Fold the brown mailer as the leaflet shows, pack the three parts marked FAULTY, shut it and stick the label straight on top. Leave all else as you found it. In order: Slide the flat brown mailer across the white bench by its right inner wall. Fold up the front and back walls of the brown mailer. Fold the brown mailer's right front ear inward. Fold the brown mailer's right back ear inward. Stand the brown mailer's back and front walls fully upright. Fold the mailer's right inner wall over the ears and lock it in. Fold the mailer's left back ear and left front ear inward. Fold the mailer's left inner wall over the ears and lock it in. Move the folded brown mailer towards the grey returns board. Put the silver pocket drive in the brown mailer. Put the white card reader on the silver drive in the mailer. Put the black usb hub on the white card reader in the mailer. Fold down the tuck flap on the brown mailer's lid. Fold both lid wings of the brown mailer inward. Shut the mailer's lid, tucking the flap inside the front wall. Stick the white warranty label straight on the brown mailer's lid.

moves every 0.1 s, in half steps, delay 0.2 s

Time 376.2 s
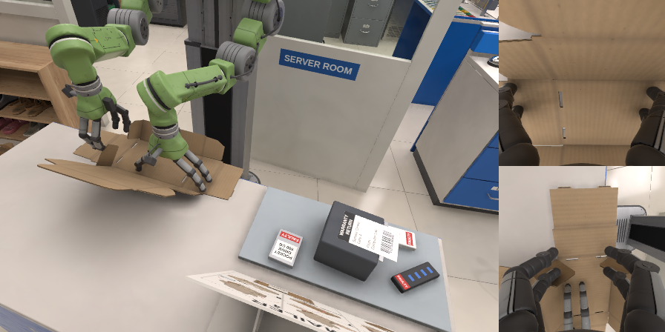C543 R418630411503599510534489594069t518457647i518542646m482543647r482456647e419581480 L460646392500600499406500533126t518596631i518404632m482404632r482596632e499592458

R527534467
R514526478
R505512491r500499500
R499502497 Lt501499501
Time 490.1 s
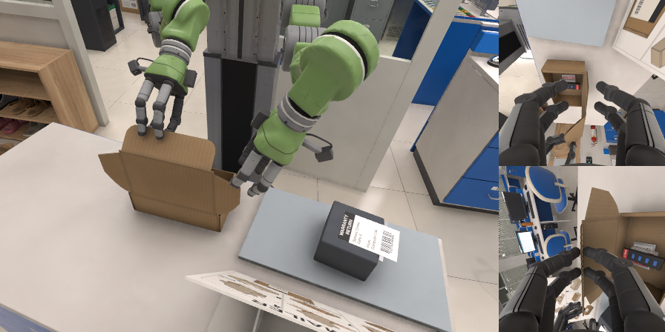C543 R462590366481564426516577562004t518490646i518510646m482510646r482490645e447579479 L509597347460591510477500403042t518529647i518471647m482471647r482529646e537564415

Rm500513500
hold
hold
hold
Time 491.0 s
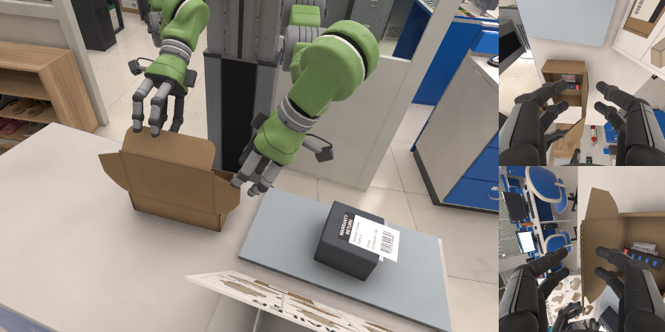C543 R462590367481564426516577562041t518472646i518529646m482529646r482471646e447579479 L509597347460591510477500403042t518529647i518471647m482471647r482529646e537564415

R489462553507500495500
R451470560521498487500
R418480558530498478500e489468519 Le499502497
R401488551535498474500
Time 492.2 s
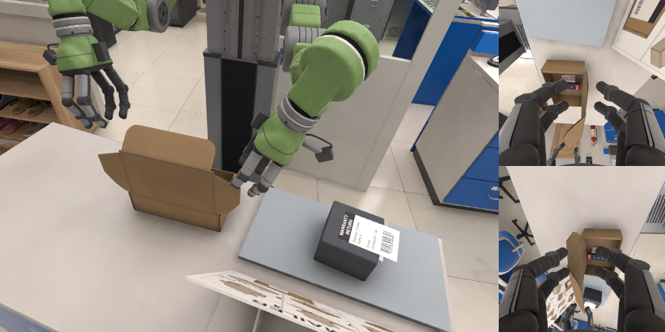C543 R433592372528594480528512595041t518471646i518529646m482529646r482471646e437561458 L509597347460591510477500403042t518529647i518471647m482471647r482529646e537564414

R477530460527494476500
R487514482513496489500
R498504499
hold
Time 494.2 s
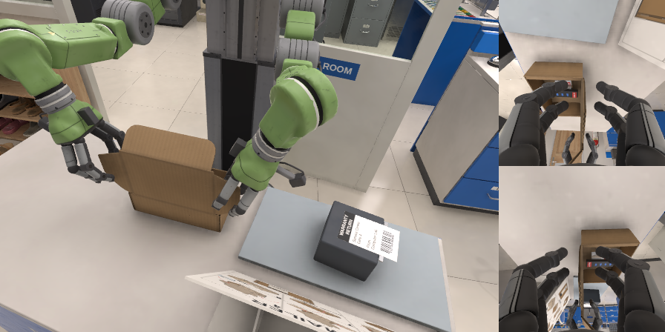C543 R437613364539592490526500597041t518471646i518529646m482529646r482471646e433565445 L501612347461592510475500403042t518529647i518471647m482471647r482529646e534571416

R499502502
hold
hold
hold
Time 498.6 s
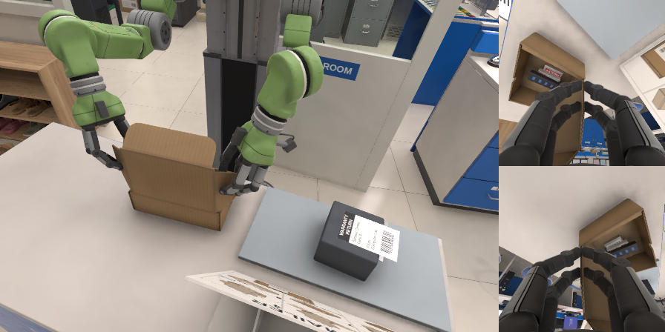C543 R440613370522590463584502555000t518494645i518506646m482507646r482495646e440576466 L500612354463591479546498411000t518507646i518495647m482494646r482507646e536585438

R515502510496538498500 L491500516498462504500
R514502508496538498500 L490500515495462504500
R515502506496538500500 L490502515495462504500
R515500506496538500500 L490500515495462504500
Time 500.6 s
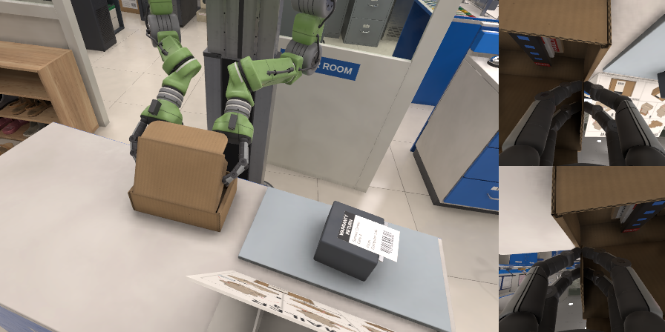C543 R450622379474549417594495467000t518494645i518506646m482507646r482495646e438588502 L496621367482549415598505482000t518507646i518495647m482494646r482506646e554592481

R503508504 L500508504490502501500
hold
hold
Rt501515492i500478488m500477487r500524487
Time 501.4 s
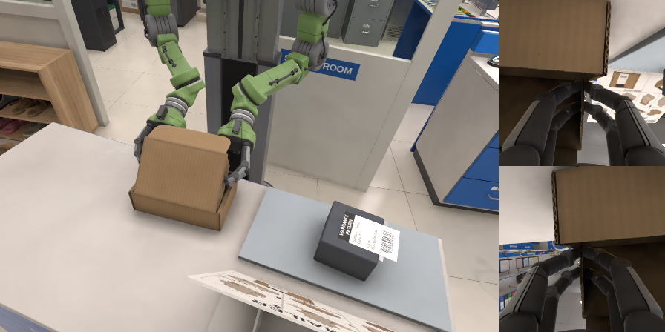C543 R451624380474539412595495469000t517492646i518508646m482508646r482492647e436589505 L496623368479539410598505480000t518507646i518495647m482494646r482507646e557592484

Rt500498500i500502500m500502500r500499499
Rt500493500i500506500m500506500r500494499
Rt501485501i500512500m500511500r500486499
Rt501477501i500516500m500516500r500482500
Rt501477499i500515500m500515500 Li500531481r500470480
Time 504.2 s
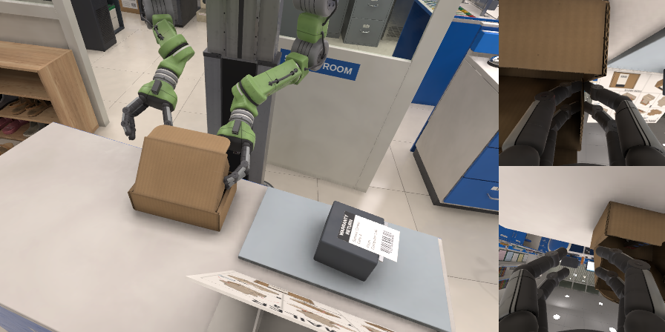C543 R440615397476558422595530493042t518471646i518529646m482529646r482471646e433579520 L496623368480539410598505480000t518507646i518495647m482494646r482506646e557592484

R490462492540468522500e535512453
R506454485540466518500e528514429 Lt501477487i500530482
R516450479541466513500e521504409 Le500500500
R521450475541466513500
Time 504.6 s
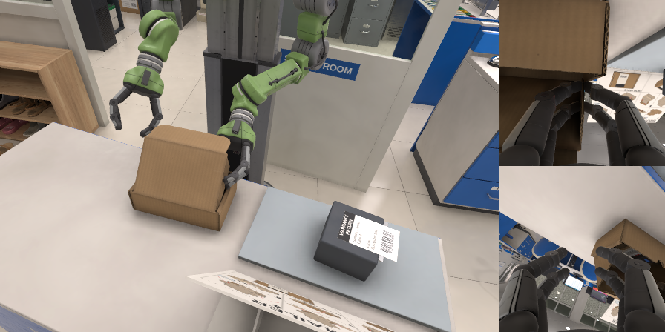C543 R439609397481573434589541521042t518471646i518529646m482529646r482471646e441581512 L496623368480539410598505480000t518507646i518495647m482494646r482506646e557591484

R525452475541464513500
R531454476539462512500
R541462475538460510500
R551470473535460508500
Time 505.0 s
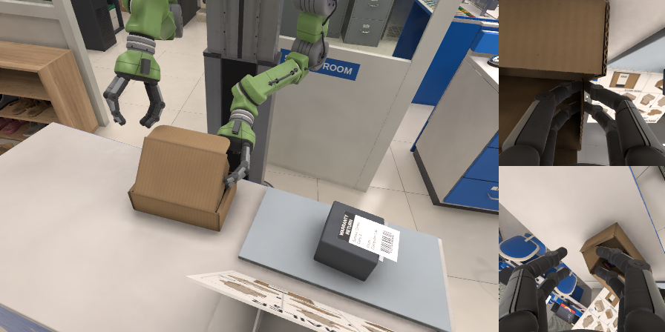C543 R445598391489589455573537557042t518471646i518529646m482529646r482471646e444577491 L496623368480540410598505480000t518507646i518495647m482494646r482506646e557591484

R560480474532458508500
R570488472527454508500
R575494473526452507500
R576498474527454506500e526448432 Le502500501
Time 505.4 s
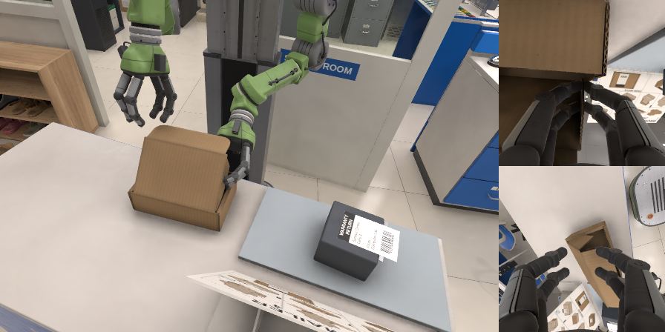C543 R456595386494596472553527581042t518471646i518529646m482529646r482471646e447568473 L496623368480540410598505480000t518507646i518495647m482494646r482506646e557591484

R563510480522462505500
R545526488514474503500
R523542496506486501500
R508546502
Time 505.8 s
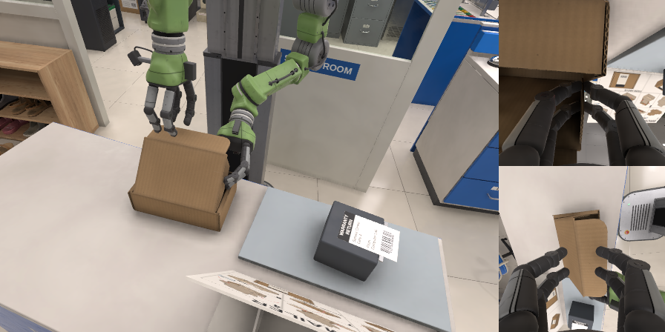C543 R470598382496599487526514595042t518471646i518529646m482529646r482471646e452560461 L496623368480540410598505480000t518507646i518495647m482494646r482506646e557591484

R500530504
R498510504
R498508504500500500500i500500501m500501501 L499498502
hold
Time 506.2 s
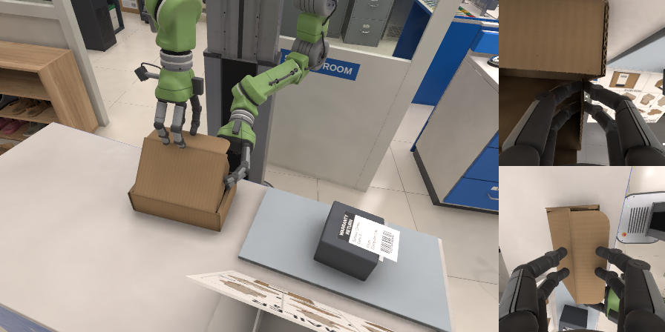C543 R471603382496599486525514596041t518471646i518528646m482528646r482471646e452563461 L496623368480539410598504480000t518507646i518495647m482494646r482506646e557591484

Ri500501501 Lt500483491i500523487m500522488r500477486
Ri500501501 Lt500494497i500509496m500508496r500492496
Rm500502501 Lt500501500i500499500m500499500r500501500
L499496502t500501500i500499500m500499500r500501500
Ri500502501 Lt500501500i500498500m500499500r500501500
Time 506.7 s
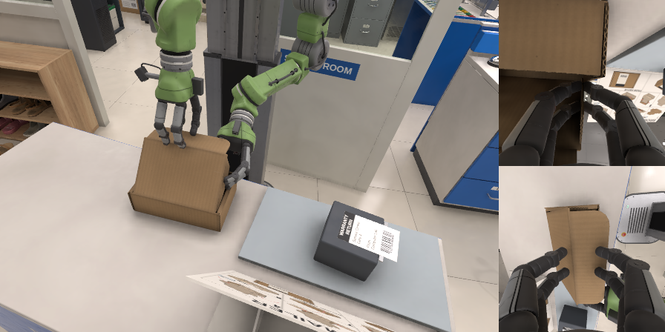C543 R471603382496599487525514596041t518471646i518528646m482528646r482471646e452563461 L496623368480539410598504480000t518508646i518494647m482493646r482507646e557591484

Rm500502501 Lt500501500i500498500m500498500r500502500
Lt500505500i500493500m500495500r500505500
Rm500503501 Lt500511500i500489500m500489500r500510500
Ri500502501 Lt501511499m500488500r500508500
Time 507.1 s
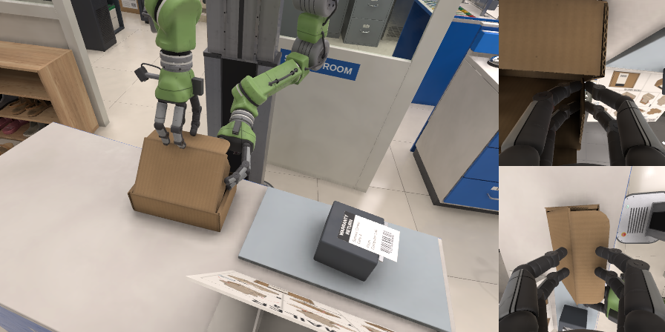C543 R471603382496599487525514596042t518471646i518529646m482528646r482471646e452563461 L496623368480538410598504480006t518512647i518491647m482490646r482511647e557591484

Lt501505500m500490500
L500498504t500499500m500493500
Lr500501500
Rm500503501
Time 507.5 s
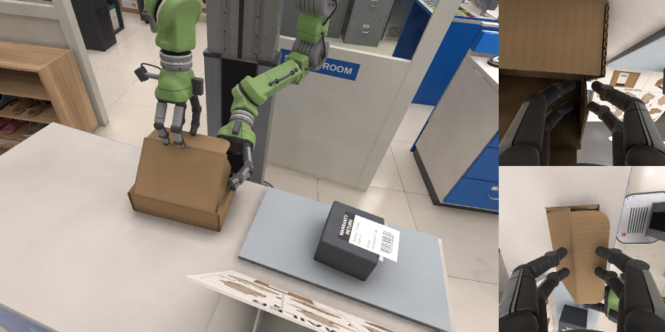C543 R471603382496599487525514596042t518471646i518529646m482528646r482471646e452563461 L496623368480538410598504480023t519521647i518481647m482478647r482518647e557591484

Lm500500499
R498506504m500503501 Lm500502500
Rm500504502 L500496504m500503500
Lm500503500
Ri500502501 L499496506m500503500
L501494510
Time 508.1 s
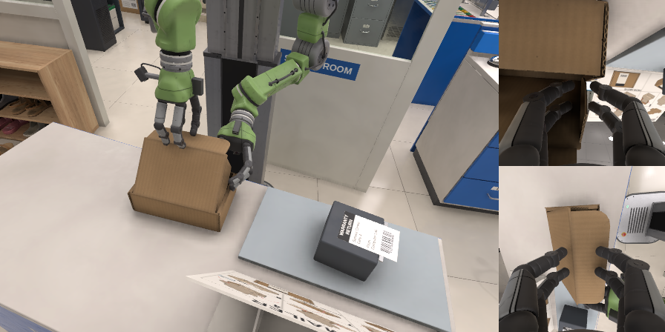C543 R471603382497599487525514596042t518471646i518529647m482529647r482471646e452563461 L496623368480538410598504480022t518519647i518481647m482478646r482519647e557591484

L507484533m500502500
Rm500503501 L515474556503502499500
L523470561507504492500
L535472549510504482500m500501501
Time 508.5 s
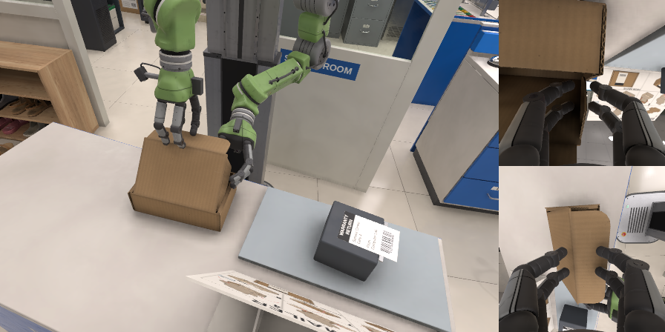C543 R471602382497599487525513596042t518471646i518530647m482529647r482471646e452563461 L498620374479538410598504479022t518519647i518481647m482481646r482519647e562589488

L548482524513508468500
L559492501516512459500
Rm500503500 L560496487519514453500m500501500
Ri500500499 L556496478522514453500
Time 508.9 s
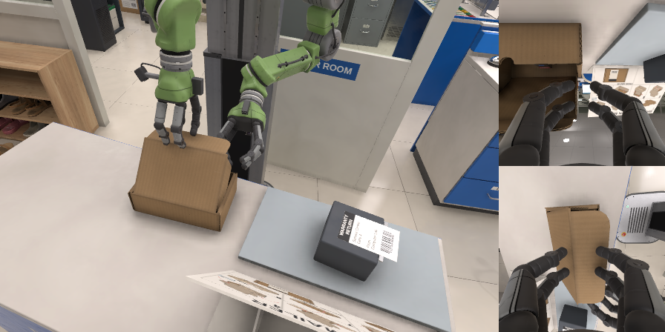C543 R471603382497599487525514596043t518471646i518530647m482530648r482471646e452563461 L508617379484549414595486473022t518519647i518481647m482481647r482519647e564585495

Ri500499499 L539494455528514458500m500499500
L516490429536514467500
Ri500499500 L495486406543514476500
Rm500500499 L484484393549514481500
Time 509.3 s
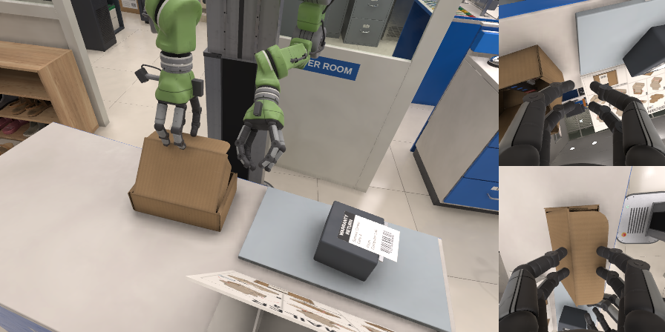C543 R471603382496599487525514596043t518471646i518530647m482531647r482471646e452563461 L516616371492568427585466459022t518519647i518481647m482481647r482519647e549590486

L478482387553512483500
Rm500499500 L473484391552512485500
Rm500498500 L455488404550512491500
L435496423547510498500
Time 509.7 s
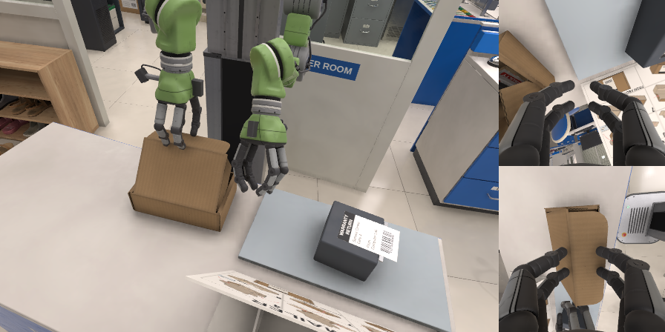C543 R471604382496599487525514596042t518471646i518529647m482531646r482471646e452563461 L512614348496590456576474441022t518519647i518481647m482481647r482519647e535588444

L412508452540506506500
L399518476532504513500
L391526490527502517500
L389528494526502519500
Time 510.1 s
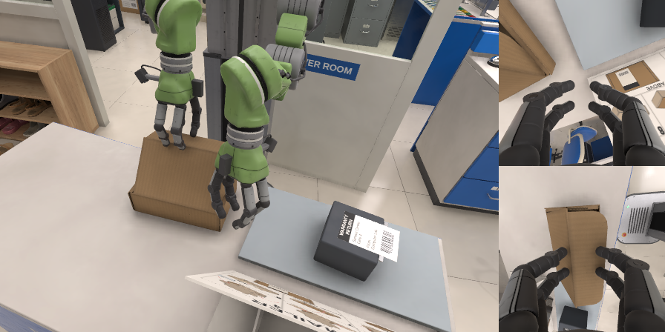C543 R471604382496599487525514596042t518471646i518529647m482530646r482471646e452563462 L496616336491598484573495432022t518519647i518481647m482481647r482519647e525574417

L392530497526502519500
L396534502523502517500
L417542518516500513500
L441548536
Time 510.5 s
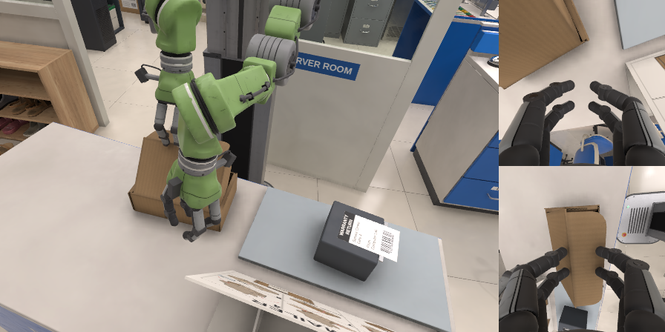C543 R471603382496599487525514596042t518471646i518529647m482529646r482471646e452563462 L476620335481598501572515432022t518519647i518481647m482481647r482519647e516564405

L462548548503500504500
L475540550
L490524547
Ri500501500 L501510539
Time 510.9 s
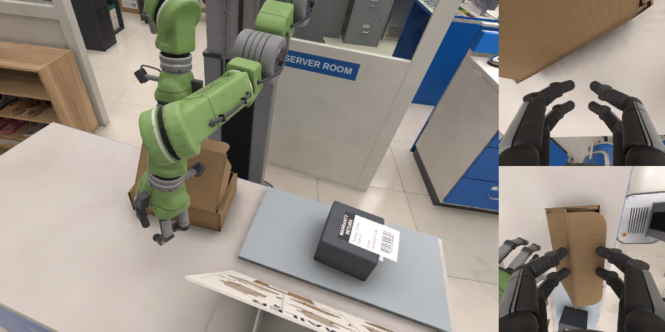C543 R470604382496599487525514596042t518471646i518529647m482529646r482471646e452563462 L464629342477597507571522433022t518519647i518481647m482481647r482519647e513567408

L505502523
hold
L501500503500500500500i500499500
hold
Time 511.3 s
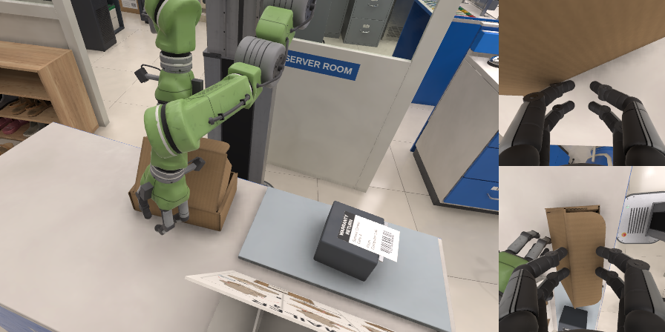C543 R471603382496599487525514596043t518471646i518530647m482529646r482471646e452563462 L464631348477597506571522433021t518519647i518482647m482481647r482519647e514572413

hold
Ri500499500
R501500503m500499500 Li500499500
R501512503497500501500
R500526500495500502500
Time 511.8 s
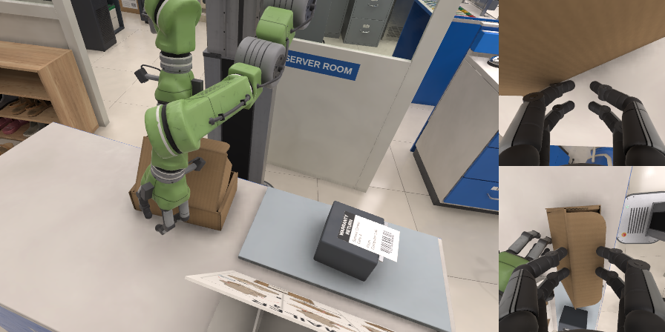C543 R470603382496599487525514596043t518471646i518530647m482529646r482471646e452563462 L464632348477597506571522433021t518519647i518482647m482481647r482519647e514572413

R500532500492500502500
R499534497492500502500 Li500498500
R498534495
R498534492m500498500
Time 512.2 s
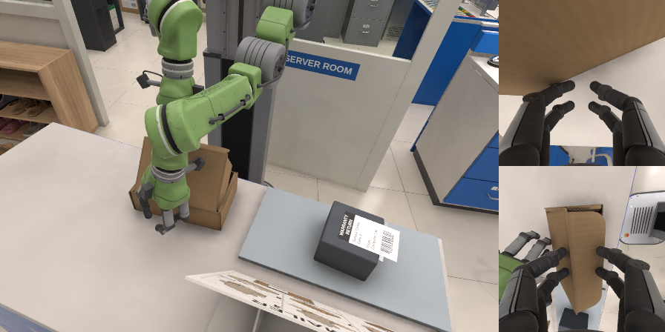C543 R470609382495598482525519595043t518471646i518530647m482530647r482471646e451567464 L464632348477597506571521433021t518519647i518482646m482481647r482519647e514572413

R498534492m500497500
R497536494
R498534499493500501500t500502500i500495499m500495499r500504499
R500534504485500503500t500506499i500489498m500489498r500509498 Li500497501
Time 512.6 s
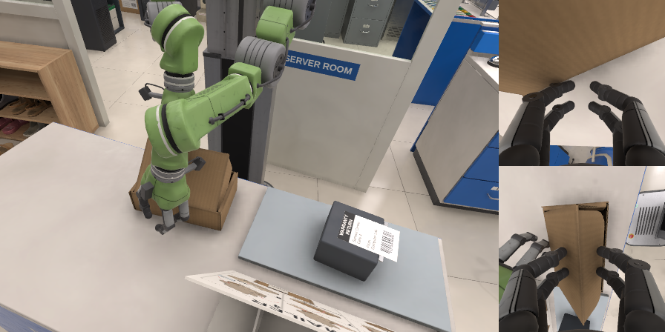C543 R470615380495598482525519595044t518471646i518531647m482531647r482471646e451570464 L464632348477597506571521433021t518519647i518482646m482481647r482519647e514572413

R502536513478500506500
R504536518478500506500
R503524515486500504500i500492498m500492498r500506500
R501512507495500502500t500502500i500494498m500494498r500505500
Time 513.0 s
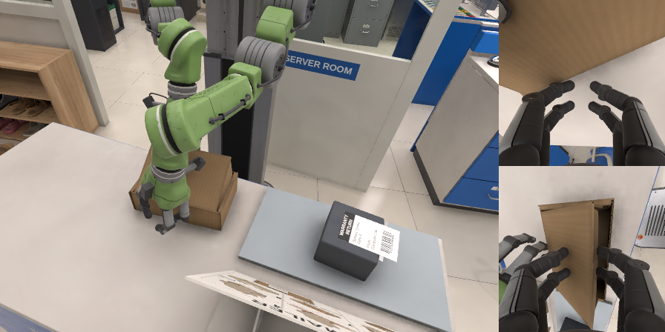C543 R470621381492595470524531592038t518474646i518528647m482528647r482473645e449576472 L464632348477597506571521433022t518519647i518481646m482481647r482519647e514572413

Rt500501500i500497499m500498499r500504500
Rt500501500i500499499m500499499r500503500
R500506504505500498500t500499500i500500499m500500499r500501500 L503494499t500503500i500495501m500497500r500503500
R500506504519500495500i500499500m500499500 L517472486500498500500t500508500i500488500m500492499r500509500
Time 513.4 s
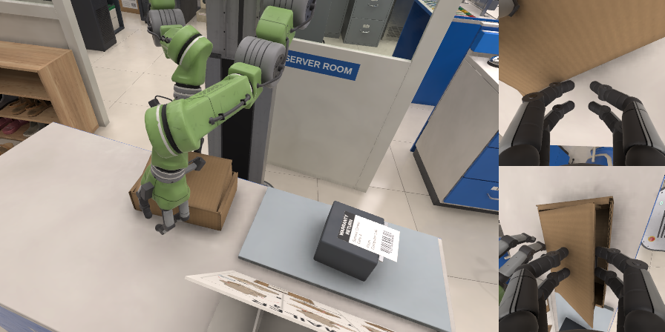C543 R471622382491593465524536590039t518473646i518528646m482528646r482472646e449577475 L464632348477597506571522433022t518519647i518481646m482481647r482519647e514572413

R500506504534500492500i500498500m500498500r500501501 L533450473501496498500t500508500i500486500m500492499
R500510500543500489500t500504500i500492499m500493499r500507500 L554446484500488496500i500494500m500494500
R499520497544500490500t500506499i500490498m500490498r500510499 L570458506502480492500i500500499
R498528499540500490500i500489498m500489498r500512498 L577468526503474490500i500503500
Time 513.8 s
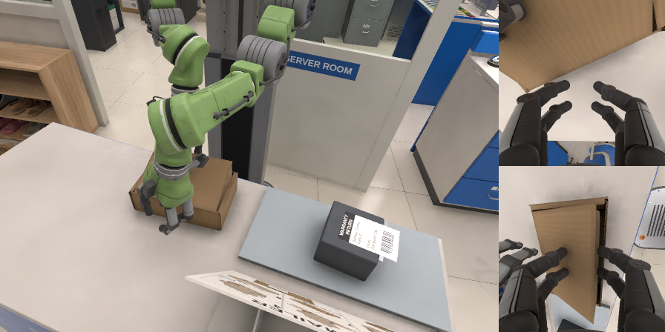C543 R471623383495598479525522594044t518471646i518531647m482531647r482469646e450573466 L468625344477597506572521434041t518527647i518470647m482474646r482526647e516570411

R500530504532500492500t500505498i500488497m500487497r500513497 L577468534504472489500
R500520504519500495500t500495501i500503501m500502501r500498501 L578470536504472489500
R500502504i500508502r500492502 L573472533504474489500
R495472504500506500500t500492503r500490503e499500493 L546482523502482492500e515494518
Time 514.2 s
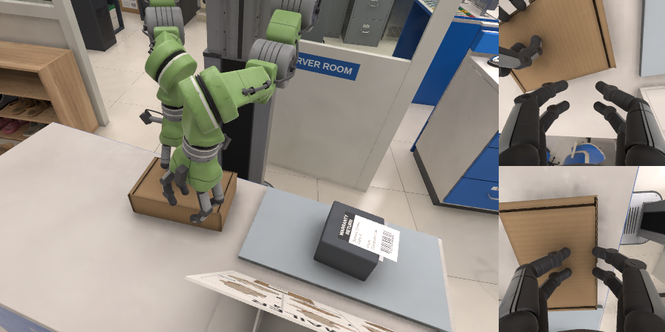C543 R471628382501600503525496597028t519477644i518521645m482522645r482479644e452570455 L486617350483599503586516451040t518528647i518472647m482472647r482528647e523574418

R488440498493514501500t500493502i500507501m500503500r500490502
R479442488493526501500t500498501r500497501
R471472486498534499500t500501500i500501500r500501500
R468490484502540496500
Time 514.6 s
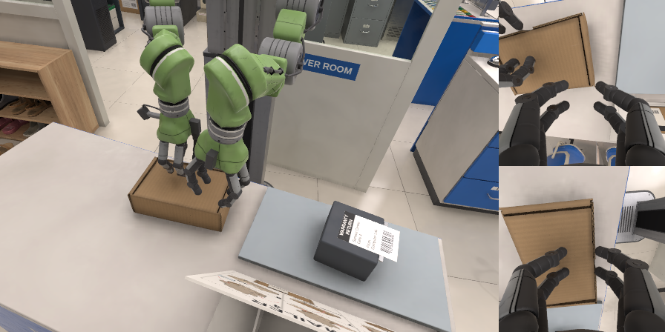C543 R469619382501600500535499594044t519469647i518529647m482529647r482469647e451569456 L492615353486599503590514459040t518528647i518472647m482472647r482528647e525574421

R468494484503542495500r500502499
R468496484502542496500
R467496486502540496500
R467496486502540496500
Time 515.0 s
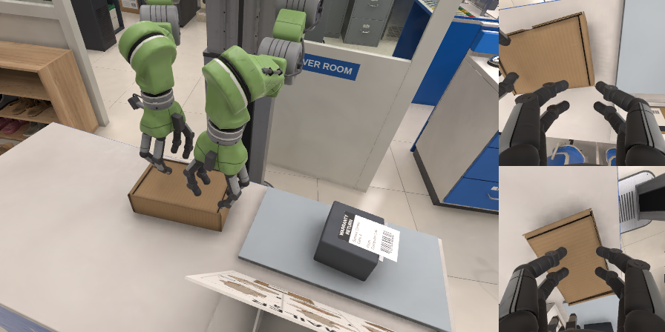C543 R463618378504600501558497582043t519471647i518530647m482529646r482471647e449569453 L492615352486599503590514459040t518528647i518472647m482472647r482528647e525574421

R467496486502540496500
R468496487502540496500
R468496487500542496500
R468496484500542496500
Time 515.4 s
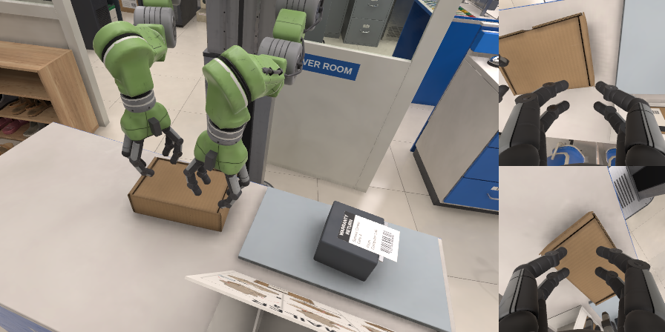C543 R455617375507600501581493559043t519471647i518530647m482529646r482471646e446569450 L492615353486599503590514459040t518528647i518472647m482472647r482528647e525574421

R467496486502540496500
R467494486502540496500
R468496487502540496500
R469496485502540496500
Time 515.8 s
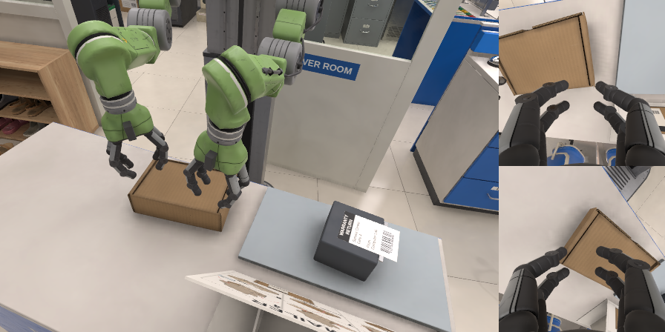C543 R449617371510599500593490536043t519471647i518530647m482529646r482471646e443570447 L492615353486599503590514458040t518528647i518472647m482472647r482528647e525574421

R468496484502542496500
R467496486501542498500
R470496488499538497500
R483496493499524497500
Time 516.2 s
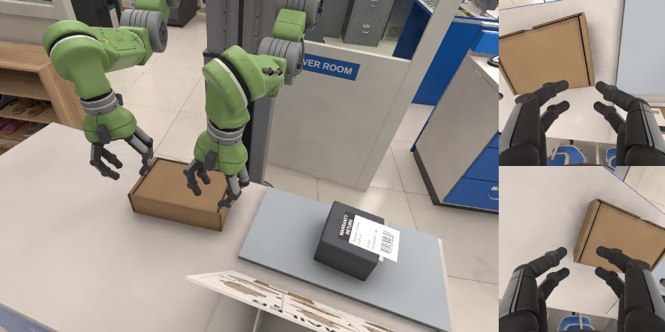C543 R441616367513599498599487502043t519471647i518530647m482529646r482471646e440570444 L492615353486599503590514459040t518528647i518472647m482472647r482528647e525574421

R494498499
R499498502
hold
hold
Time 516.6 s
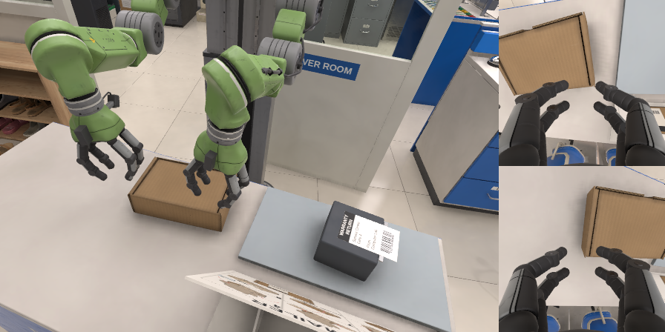C543 R439616366514599496599486492043t519471647i518530647m482529646r482471646e439570444 L492615353486599503590514458040t518528647i518472647m482472647r482528647e525574421

hold
L502500501
hold
hold
hold
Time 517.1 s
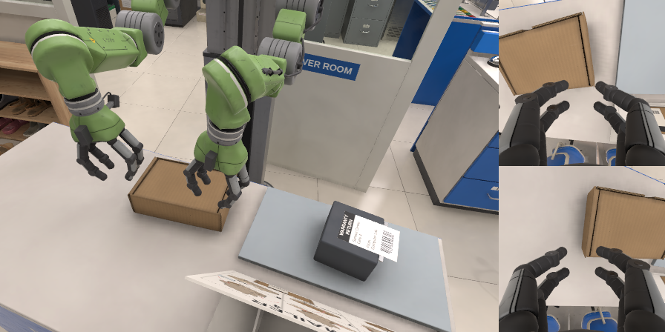C543 R439616366514599496599486492043t519471647i518530647m482529646r482471646e439570444 L492615352486599503590514458040t518528647i518472647m482472647r482528647e525574421

B500502500
B501508499
B502517497
B502526496
L510500499502500501500 B503535495
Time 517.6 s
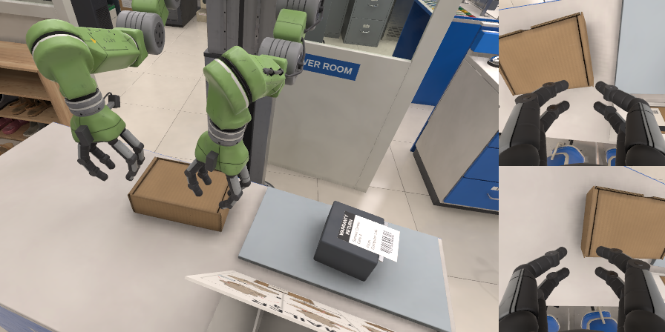C543 R441616366514599496599486492043t519471647i518530647m482529646r482471646e442570443 L494615352487599503590513458040t518528647i518472647m482472647r482528647e528574420

B504542494
B505549492
B505555492
B505560491
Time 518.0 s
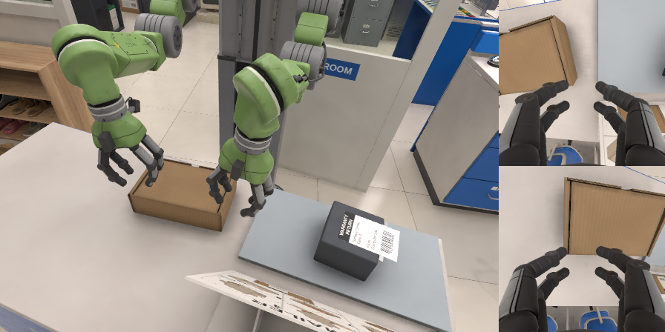C543 R458616360514599496598486489043t519471647i518530647m482529646r482471646e457570438 L510615345487599504589514456040t518528647i518472647m482472647r482528647e543574413

B505562490
B506564490
B506565490
B506565490
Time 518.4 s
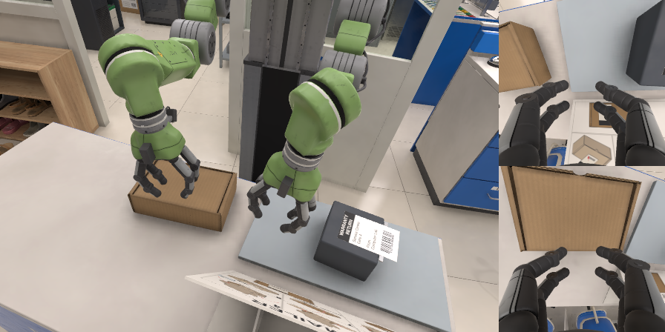C543 R479616353514599495598486487043t519471647i518530647m482529646r482471646e480570431 L531615336487599504588514454040t518528647i518472647m482472647r482528647e565574404

B506564490
B506561491
B505555492
B504550493
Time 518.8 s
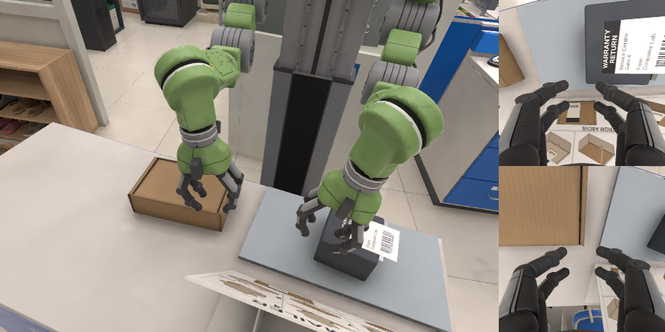C543 R500616344513599495598486484043t519471647i518530647m482529646r482471646e503570423 L552615326487599505586514452040t518528647i518472647m482472647r482528647e587574393

B504543493
B503535494
B502528496
B502519497
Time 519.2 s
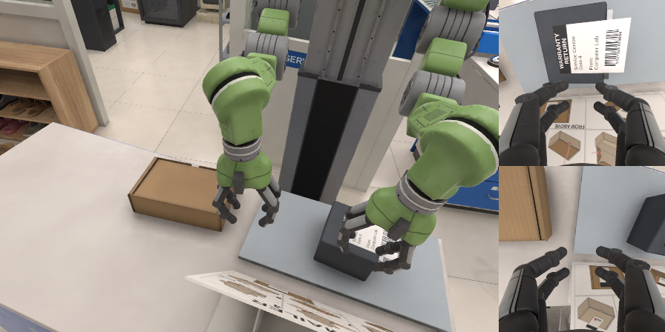C543 R513616339513599495597486482043t519471647i518530647m482529646r482471646e519570417 L564615321486599505585514450040t518528647i518472647m482472647r482528647e603574385

B501510499
hold
hold
L497498505
